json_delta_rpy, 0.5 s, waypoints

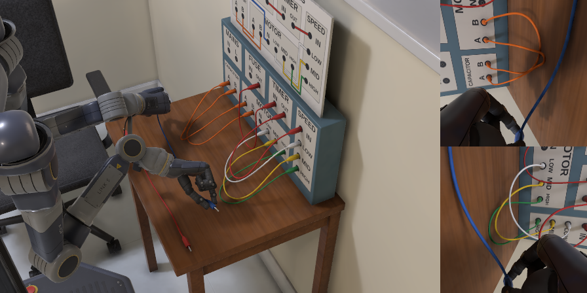R 454 -195 62, 19 -74 -64, 97 25 0, 1, tips 15 36 125, 16 60 126, 6 44 64, -10 42 57, -22 41 52. L 460 213 60, 18 75 -64, -97 24 0, 2, tips 15 -35 124, 17 -58 126, 6 -45 64, -10 -42 58, -22 -41 52. Base. Camera 137 -1064 1120, 27 67 -69, 91 -41 -3

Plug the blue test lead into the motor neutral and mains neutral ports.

{"right": {"position": {"x": 1.7, "y": 26.2, "z": 0.5}, "rotation": {"roll": 1.1, "pitch": -0.6, "yaw": 8.2}, "grip": 0.00, "thumb": {"thumb_x": 1.0, "thumb_y": 8.0, "thumb_z": -2.2}, "index": {"index_x": 1.1, "index_y": -8.1, "index_z": -2.3}, "middle": {"middle_x": -0.1, "middle_y": 0.0, "middle_z": -0.2}, "ring": {"ring_x": -0.8, "ring_y": 0.4, "ring_z": -0.4}, "little": {"little_x": 0.5, "little_y": -0.4, "little_z": -0.7}}, "left": {"position": {"x": 14.8, "y": 0.4, "z": 20.6}, "rotation": {"roll": -0.5, "pitch": 0.1, "yaw": -8.1}, "grip": 0.00, "thumb": {"thumb_x": 2.0, "thumb_y": -7.0, "thumb_z": -2.0}, "index": {"index_x": 0.9, "index_y": 7.4, "index_z": -2.2}, "middle": {"middle_x": 0.0, "middle_y": 1.0, "middle_z": 1.0}, "ring": {"ring_x": -0.2, "ring_y": -0.2, "ring_z": 0.0}, "little": {"little_x": 0.4, "little_y": -0.1, "little_z": 0.0}}, "base": {"forward": 0.2, "left": 0.0, "turn_left": 0.0}}
